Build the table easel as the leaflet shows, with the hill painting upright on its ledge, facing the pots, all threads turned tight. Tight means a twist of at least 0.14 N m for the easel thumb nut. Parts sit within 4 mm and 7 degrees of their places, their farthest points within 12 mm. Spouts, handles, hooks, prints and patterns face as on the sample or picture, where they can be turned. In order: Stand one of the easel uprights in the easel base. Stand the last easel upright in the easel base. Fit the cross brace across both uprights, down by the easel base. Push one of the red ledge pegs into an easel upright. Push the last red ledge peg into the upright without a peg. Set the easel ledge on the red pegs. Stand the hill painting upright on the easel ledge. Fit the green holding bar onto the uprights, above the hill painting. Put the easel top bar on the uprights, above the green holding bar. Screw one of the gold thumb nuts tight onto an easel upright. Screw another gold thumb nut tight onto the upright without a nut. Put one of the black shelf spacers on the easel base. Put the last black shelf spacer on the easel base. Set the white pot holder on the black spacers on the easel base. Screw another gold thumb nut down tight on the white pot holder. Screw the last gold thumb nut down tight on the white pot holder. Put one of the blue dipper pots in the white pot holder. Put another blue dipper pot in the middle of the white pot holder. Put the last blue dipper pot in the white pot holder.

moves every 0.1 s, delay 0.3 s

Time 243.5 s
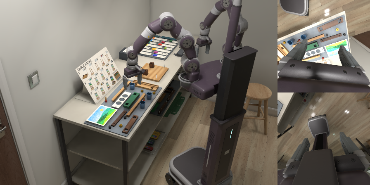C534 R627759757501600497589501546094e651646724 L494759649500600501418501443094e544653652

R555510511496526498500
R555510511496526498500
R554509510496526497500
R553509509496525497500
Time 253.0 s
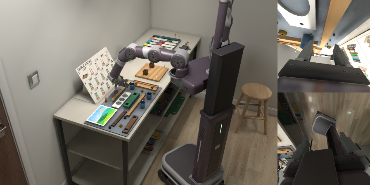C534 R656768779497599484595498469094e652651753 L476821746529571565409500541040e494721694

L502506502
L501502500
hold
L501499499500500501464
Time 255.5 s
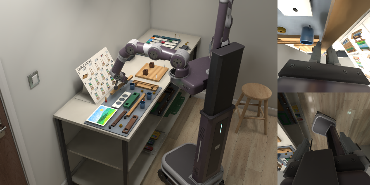C534 R656768779497599484595498469094e652651753 L479813752529570565419482556020e496713698

L513489518511521518500
L513488519511521519500
L513489518510521519500
L513489518510521518500
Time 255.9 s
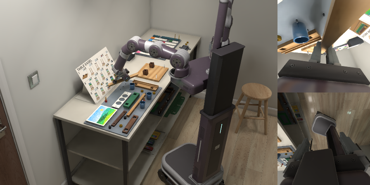C534 R656768779497599484595498469094e652651753 L485808761531568567448454572020e499710703

L514489519511521518500
L513488519511521519500
L513489518510521519500
L513489518510520518500
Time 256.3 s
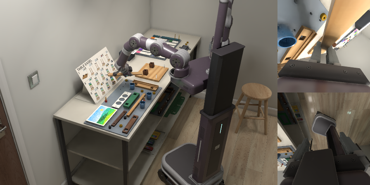C534 R656768779497599484595498469094e652651753 L490804769533567567487433573020e502707708

L513489518511520518500
L513489518511521518500
L513489518510521518500
L513488518510521518500
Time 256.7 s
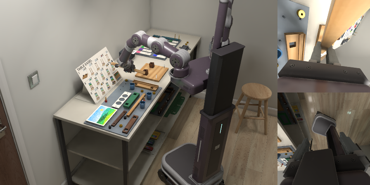C534 R656768779497599484595498469094e652651753 L496800778535566566529425560020e506704713

L513489518510521518500
L513489518511521518500
L513489518511521518500
L513489518511520518500
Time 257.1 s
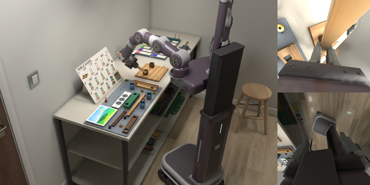C534 R656768779497599484595498469094e652651753 L501795786538567564564431534020e511703718

L512489518510520518500
L512489518510521519500
L512489518510521519500
L512489517510520517500
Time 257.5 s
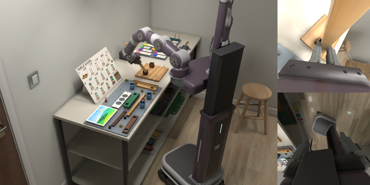C534 R656768779497599484595498469094e652651753 L507791794539567563586449501020e515701722

L511491515509518515500
L509492512508514513500
L505495506505508507500
hold
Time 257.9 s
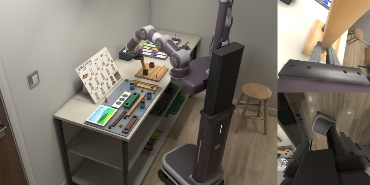C534 R657768779497599484595498469094e652651753 L512787802540569561591475468020e520700726

hold
L500499499500500500500
hold
L501500499
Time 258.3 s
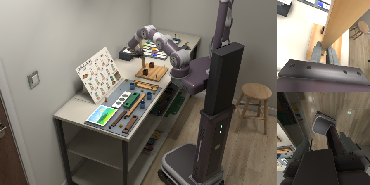C534 R657768779497599484595498469094e652651753 L513786804540569561590483461020e521700726

L502502498
L503504498
L503504498500501500500
L503504498
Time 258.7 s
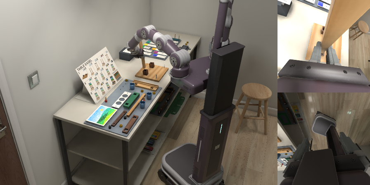C534 R657768779497599484595498469094e652651753 L513787804540569560590483460020e521701727

L502504499
L502504499
L502504498
L502504498
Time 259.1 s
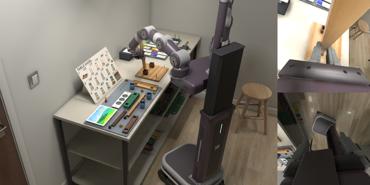C534 R657768779497599484595498469094e652651753 L514789804540569560590483460020e521702727

L502504498
L501504499500500500500
L501505499
L501505498
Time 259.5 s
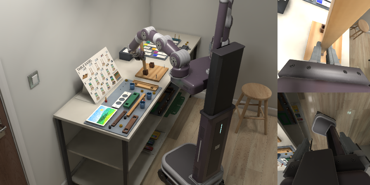C534 R657768779497599484595498469094e652651753 L515792804540569560590483460020e521703727

L502506498
L502508498
L503509498
L503511498
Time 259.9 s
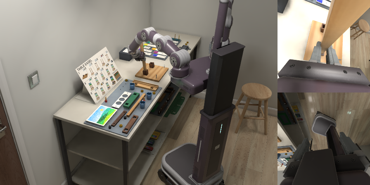C534 R657768779497599484595498469094e652651753 L515793803540569561590483460020e521705728

L503512498
L504513498
L504513498
L504513498
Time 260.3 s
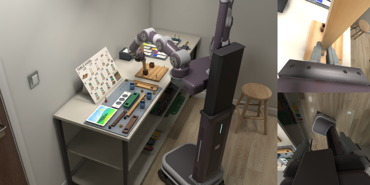C534 R657768779497599484595498469094e652651753 L515794803540568561590483460020e521706728

L504513498
L504513498
L504513498
L504513498
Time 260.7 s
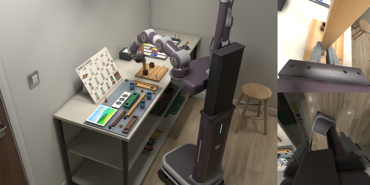C534 R657768779497599484595498469094e652651753 L515797803540568561590483460020e521708728

L504513498
L504513498
L504513498
L500499500500500500500
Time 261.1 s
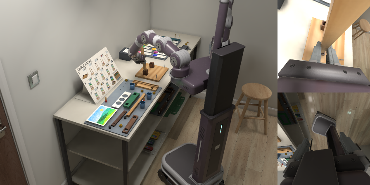C534 R657768779497599484595498469094e652651753 L516799803540568561590483460020e521710728

L500497499499500500500
hold
hold
hold
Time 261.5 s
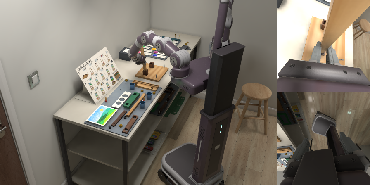C534 R656768780497599484595498469094e652651753 L516800803540569560590482460020e521710728

hold
L500499499
hold
hold
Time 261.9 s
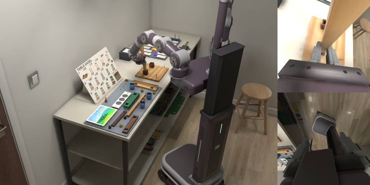C534 R657768779497599484595498469094e652651753 L516800803540569560590483460020e521710728

hold
L500499499500500500518
hold
hold
hold
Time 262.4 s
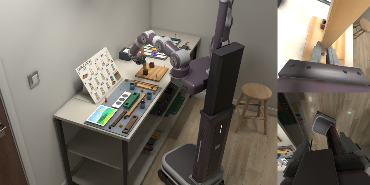C534 R657768779497599484595498469094e652651753 L516800803540569560590482460020e521710728

L500499498
L498493493
L494485487
L492479484
L494478482
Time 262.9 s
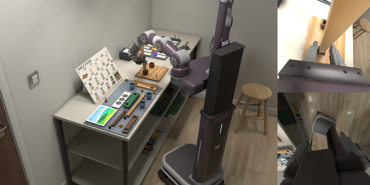C534 R657768779497599484595498469094e652651753 L516800803540569560590482460038e520709728

L505477481
L520475481
L530475482
L535475483
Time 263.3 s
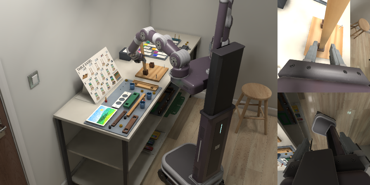C534 R656768779497599484595498469094e652651753 L513792796540569560590483460038e519698724

L530480486
L522485489
L511492494
L504497497
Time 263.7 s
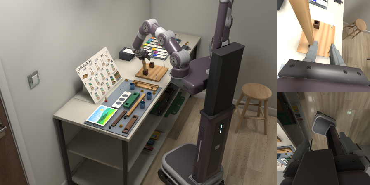C534 R657768779497599484595498469094e652651753 L525781789539569560590483460038e526683721

hold
hold
hold
hold
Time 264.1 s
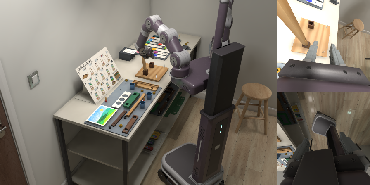C534 R656768779497599484595498469094e652651753 L529779787540569560590483460038e528680720

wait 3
B501498500
B505491500
B510480500
B516468500
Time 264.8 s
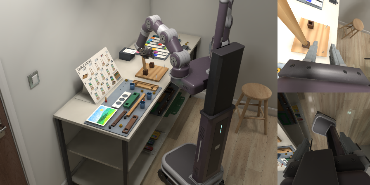C534 R657768779497599484595498469094e652651753 L529779787540569560590483460038e528680721

B522459500
B526451500
B528446500
L500500499 B529444500
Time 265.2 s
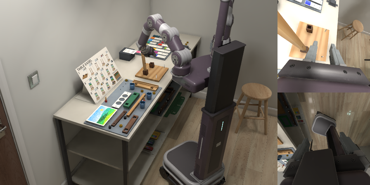C534 R663767791497599484595498469094e658651766 L536778799540569560590483460038e534681733

B528445500
B526449500
B524454500
B519463500
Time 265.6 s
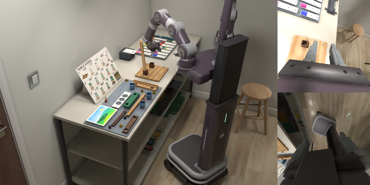C534 R673768813497599484595498469094e667651783 L546779821540569560590482460038e543681751

B514474500
B508485500
hold
hold
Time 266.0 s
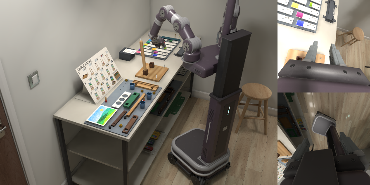C534 R684768833497599483595498469094e678651805 L557779841540570560590483460038e555680773

hold
hold
hold
hold
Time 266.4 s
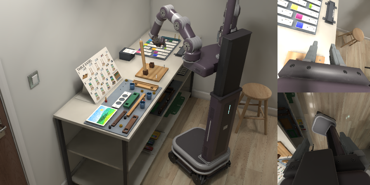C534 R684767832497599484595498469094e679651806 L556779840540569560590483460038e555680774

hold
hold
L497501492499491494522
L495503486498482488500
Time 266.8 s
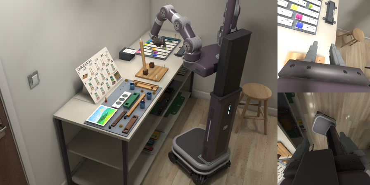C534 R684768834497599484595498469094e679651807 L557779841540569560590483460038e555681774

L493503483498477485500
L492504482498475484500
L492505481498474484500
L492505481498474484500
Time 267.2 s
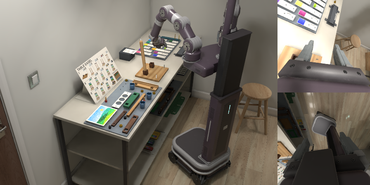C534 R684768833497599484595498469094e679651807 L555780837536565567593469481060e553680772

L491504481499474483500
L491505481499475483500
L491505481499475484500
L491505481500475484500
